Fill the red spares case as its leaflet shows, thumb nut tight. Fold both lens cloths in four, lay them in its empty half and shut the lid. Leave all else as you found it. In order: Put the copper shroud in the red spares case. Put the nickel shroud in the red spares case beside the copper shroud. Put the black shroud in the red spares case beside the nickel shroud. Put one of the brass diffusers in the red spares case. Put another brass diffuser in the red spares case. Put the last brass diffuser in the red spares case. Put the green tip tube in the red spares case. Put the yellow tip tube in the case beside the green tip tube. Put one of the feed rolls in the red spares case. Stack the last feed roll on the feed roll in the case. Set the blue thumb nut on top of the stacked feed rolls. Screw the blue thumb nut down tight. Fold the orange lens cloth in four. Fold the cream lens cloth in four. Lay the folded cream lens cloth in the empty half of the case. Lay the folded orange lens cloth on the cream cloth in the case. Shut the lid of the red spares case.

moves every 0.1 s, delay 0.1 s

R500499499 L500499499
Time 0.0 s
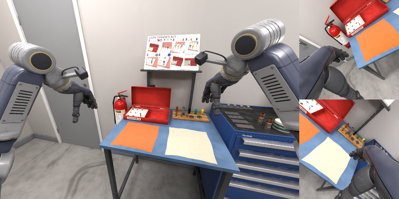C521 R556546343500600500513500599096t515488623i521606624m504606625r487607622l472604602e594553287 L434555347500600500487500401096t515512623i521394624m504394625r487393622l472396602e395567294 E507521

E498510
E493536
R501500498 E486569
L501499498 E480597
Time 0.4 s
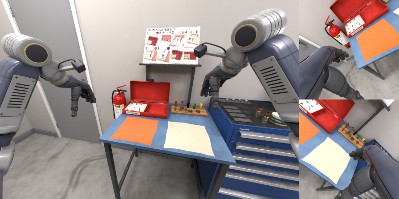C525 R554543344500600500511500599096t515488623i521606624m504606625r487607622l472604602e593551288 L432553346500600500489500401096t515512623i521394624m504394625r487393622l472396602e394565292 E506525

E478609
E479601
E485574
hold
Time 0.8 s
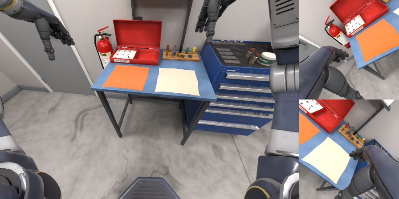C550 R543532351500600500502500600096t515488623i521606624m504606625r487607622l472604602e587540300 L421541343500600500498500400096t515512623i521394624m504394625r487393622l472396602e388553285 E501550

hold
hold
hold
hold
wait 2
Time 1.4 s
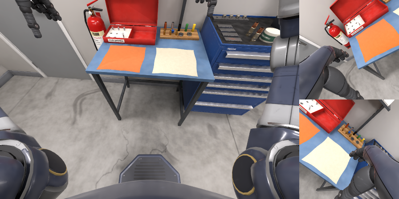C556 R540530354500600500500500600096t515488623i521606624m504606625r487607622l472604602e585537303 L418539342500600500500500400096t515512623i521394624m504394625r487393622l472396602e387551285 E500556

B502500501
B508500503
B516499507
R500501502 B524499511
B532499515
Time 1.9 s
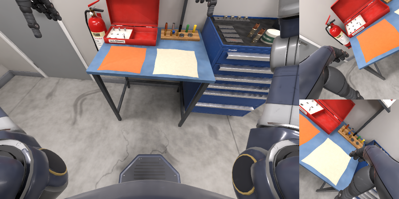C556 R540529354500600500500500600096t515488623i521606624m504606625r487607622l472604602e585538304 L418539343500600500500500400096t515512623i521394624m504394625r487393622l472396602e387551286 E500556

B539499517
B545499520
B549499522
B552499524
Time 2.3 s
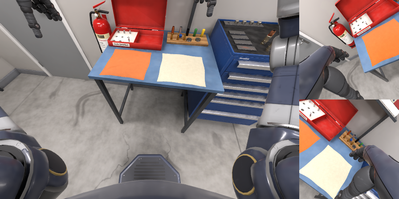C556 R540530354500600500500500600096t515488623i521606624m504606625r487607622l472604602e585537303 L418539343500600500500500400096t515512623i521394624m504394625r487393622l472396602e387551285 E500556

B554499525
B555499525
B555499524
B553499523
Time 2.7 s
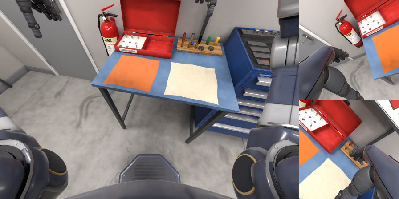C556 R540530354500600500500500600096t515488623i521606624m504606625r487607622l472604602e585537303 L418539342500600500500500400096t515512623i521394624m504394625r487393622l472396602e387551285 E500556

B550499522
B545499521
B540499518
B533499515
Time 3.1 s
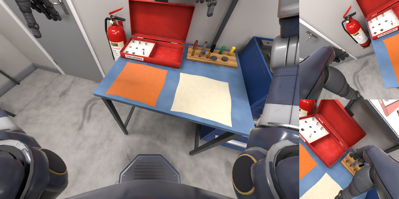C556 R540530353500600500500500600096t515488623i521606624m504606625r487607622l472604602e585537302 L418539342500600500500500400096t515512623i521394624m504394625r487393622l472396602e387551284 E500556

B526499512
B518499508
B509500504
hold
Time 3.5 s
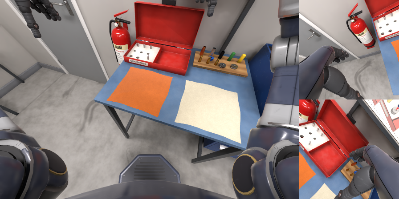C556 R540530353500600500500500600096t515488623i521606624m504606625r487607622l472604602e585537302 L418539342500600500500500400096t515512623i521394624m504394625r487393622l472396602e387551283 E500556

B501500501
B502500501
B503500501
B504499501
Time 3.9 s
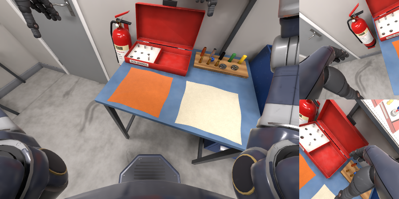C556 R540529353500600500500500600096t515488623i521606624m504606625r487607622l472604602e585537304 L418539342500600500500500400096t515512623i521394624m504394625r487393622l472396602e387551285 E500556

B505499502
B506500503
B507500503
B508500504
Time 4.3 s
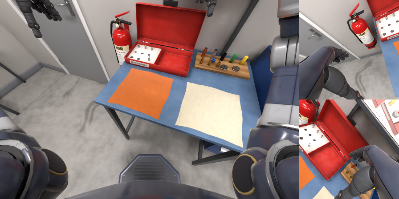C556 R540530354500600500500500600096t515488623i521606624m504606625r487607622l472604602e585537303 L418539342500600500500500400096t515512623i521394624m504394625r487393622l472396602e387551285 E500556

B508500504
B509500504
B509499504
B510499504
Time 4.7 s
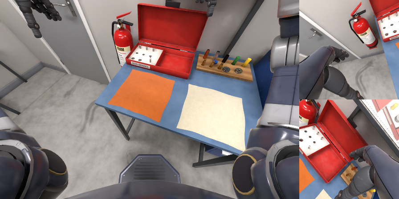C556 R540530354500600500500500600096t515488623i521606624m504606625r487607622l472604602e585537303 L418539342500600500500500400096t515512623i521394624m504394625r487393622l472396602e387551285 E500556

B510500505
B511500505
B511499505
B511499505
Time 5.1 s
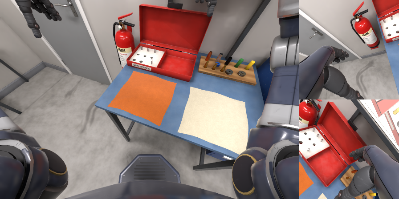C556 R540530354500600500500500600096t515488623i521606624m504606625r487607622l472604602e585537304 L418539342500600500500500400096t515512623i521394624m504394625r487393622l472396602e387551285 E500556

B510500505
B510500504
B510500504
B510500505
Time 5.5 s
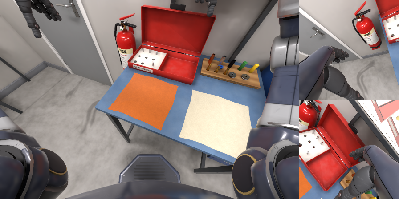C556 R540530354500600500500500600096t515488623i521606624m504606625r487607622l472604602e585537303 L418539342500600500500500400096t515512623i521394624m504394625r487393622l472396602e387551284 E500556

B509499505
B509499504
B508500503
B508500503
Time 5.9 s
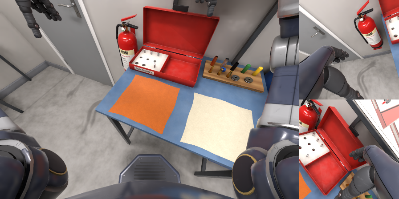C556 R540530354500600500500500600096t515488623i521606624m504606625r487607622l472604602e585537303 L418539342500600500500500400096t515512623i521394624m504394625r487393622l472396602e387551284 E500556

B507500503
B506500503
B505500502
B504500502
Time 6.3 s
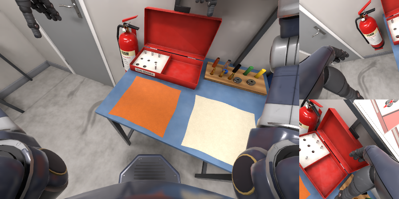C556 R540530353500600500500500600096t515488623i521606624m504606625r487607622l472604602e585537303 L418539342500600500500500400096t515512623i521394624m504394625r487393622l472396602e387551284 E500556

B503500501
B502500501
hold
hold
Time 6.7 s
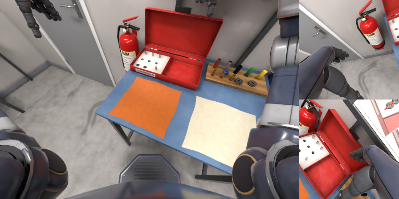C556 R540530353500600500500500600096t515488623i521606624m504606625r487607622l472604602e585537303 L418539342500600500500500400096t515512623i521394624m504394625r487393622l472396602e387551284 E500556

B501499500
B502499501
B503500502
B504500502
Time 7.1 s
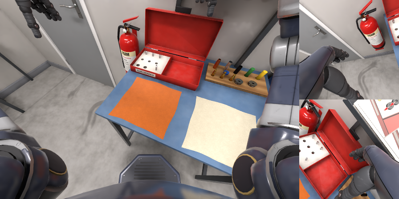C556 R540530354500600500500500600096t515488623i521606624m504606625r487607622l472604602e585537303 L418539342500600500500500400096t515512623i521394624m504394625r487393622l472396602e387551285 E500556

B505500502
B505500502
B504500502
B504500502
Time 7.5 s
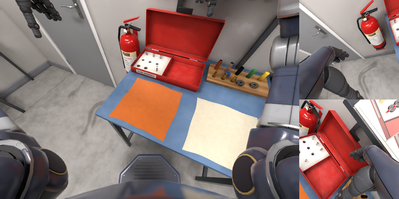C556 R540530354500600500500500600096t515488623i521606624m504606625r487607622l472604602e585537303 L418539342500600500500500400096t515512623i521394624m504394625r487393622l472396602e387551285 E500556

B505500502
B504500502
B503500502
B503500501
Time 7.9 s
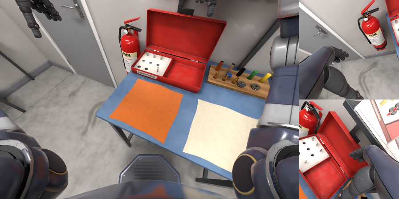C556 R540530354500600500500500600096t515488623i521606624m504606625r487607622l472604602e585537303 L418539342500600500500500400096t515512623i521394624m504394625r487393622l472396602e387551284 E500556

hold
hold
hold
hold
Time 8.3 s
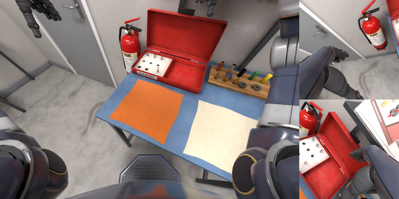C556 R540530353500600500500500600096t515488623i521606624m504606625r488607622l472604602e585537303 L418539342500600500500500400096t515512623i521394624m504394625r487393622l472396602e387551284 E500556

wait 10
Rr500501500
hold
hold
hold
R500500497
R499500492e504498497
R500500491r500499500e506497496
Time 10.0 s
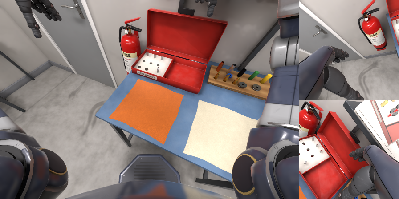C556 R540530353500600500500500600096t515488623i521606624m504606625r487608622l472604602e586537302 L418539342500600500500500400096t515512623i521394624m504394625r487393622l472396602e387551284 E500556

hold
hold
hold
R501506497
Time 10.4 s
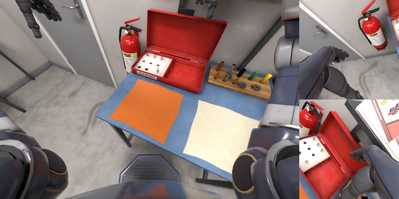C556 R540530351500600500500500600096t515488623i521606624m504606625r488607622l472604602e587537302 L418539342500600500500500400096t515512623i521394624m504394625r487393622l472396602e387551285 E500556

R501512495e510507496
R502515494e514503492
R504516493e514507493
R508519489500503500500e516510492
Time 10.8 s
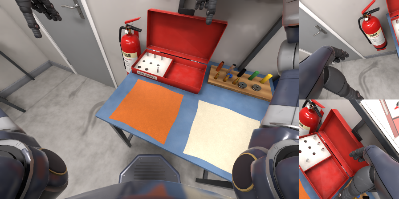C556 R540534350500600500500500600096t515488623i521606624m504606625r488607622l472604602e590538300 L418539342500600500500500400096t515512623i521394624m504394625r487393622l472396602e387551284 E500556

R512522486500506500500e518511490
R515524485500507500500e521513487
R515524484500507500500e521508484
R515524484499507500500e519510485
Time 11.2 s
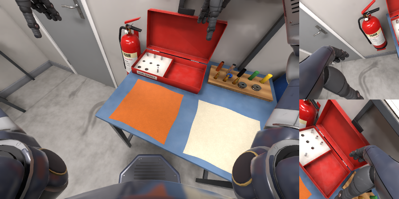C556 R545544345500600500507499600096t515488623i521606624m504606625r488607622l472604602e598543295 L418539342500600500500500400096t515512623i521394624m504394625r487393622l472396602e387551285 E500556

R516523484500507500500e519509483
R523519484500507500500e520509480
R530513483500507500500e523507474
R534510482500507500500e524505469
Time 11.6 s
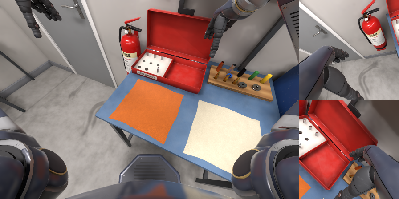C556 R554555338500600500519500598096t515488623i521606624m504606625r488607622l472604602e610548284 L418539342500600500500500400096t515512623i521394624m504394625r487393622l472396602e387551285 E500556

R534510481499507500500e524499463
R534511481499507500500e523495457
R534511482500506500500e521494452
R534510482500506500500e517492450
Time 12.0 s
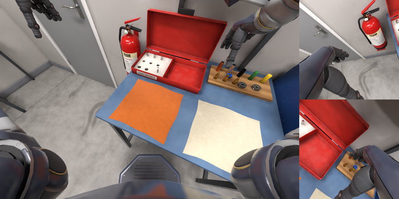C556 R569560330500600500529500596096t515488623i521606624m504606625r488607622l472604602e620547265 L418539342500600500500500400096t515512623i521394624m504394625r487393622l472396602e387551285 E500556

R533510481500507500500e513491449
R533511481500507500500e509496452
R533511482500507500500e507506459
R534511483500507500500e505514466
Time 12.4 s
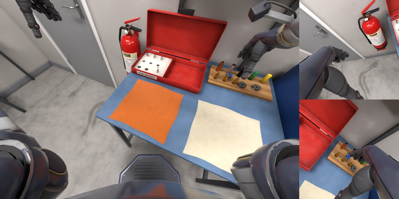C556 R582564324500600500538500593096t515488623i521606624m504606625r488607622l472604602e624545249 L418539342500600500500500400096t515512623i521394624m504394625r487393622l472396602e387551285 E500556

R534511482500507500500e503518470
R534511482500507500500e501517470
R531510483500506500500
R519506489
